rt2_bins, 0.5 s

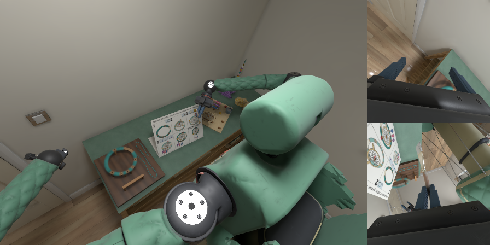R 494 -249 349, -41 69 -59, -91 -32 26, 8. L 668 540 258, 49 7 -87, 50 -84 21, 110. Base. Camera 62 371 1130, 42 -49 -76, -61 -78 16

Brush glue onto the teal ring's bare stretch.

0 130 224 129 134 143 136 255 128 129 128 128 128 128 0 128 128 128
